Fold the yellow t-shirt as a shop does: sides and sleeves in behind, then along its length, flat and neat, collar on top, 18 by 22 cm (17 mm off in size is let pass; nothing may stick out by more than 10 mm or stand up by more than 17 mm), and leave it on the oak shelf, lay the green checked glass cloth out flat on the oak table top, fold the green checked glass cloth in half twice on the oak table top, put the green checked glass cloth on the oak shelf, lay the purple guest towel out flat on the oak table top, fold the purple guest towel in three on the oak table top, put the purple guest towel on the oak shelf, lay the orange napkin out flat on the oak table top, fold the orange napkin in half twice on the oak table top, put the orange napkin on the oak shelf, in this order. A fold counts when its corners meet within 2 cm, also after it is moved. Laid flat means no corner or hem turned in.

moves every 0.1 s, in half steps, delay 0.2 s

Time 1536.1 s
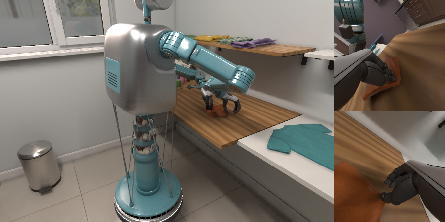C524 R589630532513599504599487504024t515527624i521566625m504567625e572561461 L559633553512595471475531592000t510448620i520461621m506444628e488574617

R514500498
R512500496
R513498495
R513498495
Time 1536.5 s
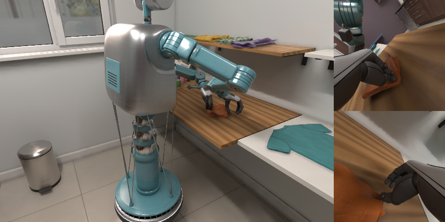C524 R592630531513599504599487504024t515527624i521566625m504567625e572560460 L559633553512595471475531592000t510448620i520461621m506444628e488574617

R512492496
R511486495
R509482494
R509482494
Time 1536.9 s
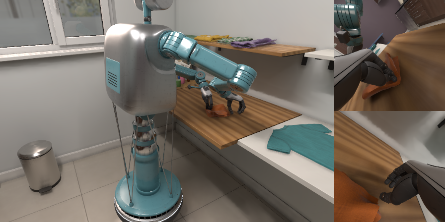C524 R595628530513599504599486504024t515527624i521566625m504567625e572559459 L559632553512595471475531592000t510448620i520461621m506444628e488574617

R509482494500498500500e506482492
R507482493500494500500
R500486493500484500500
R492490490498474499500
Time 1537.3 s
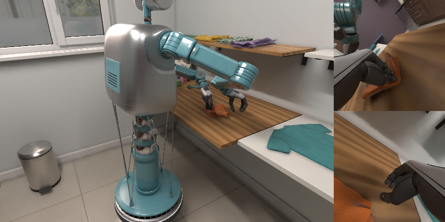C524 R597624529513599504599486505024t515527624i521566625m504567625e572556457 L559633553511595471475531592000t510448620i520462621m506444628e488574617

R489494488497466500500
R489494488497464500500
R489494488499462502500
R489496488499462502500
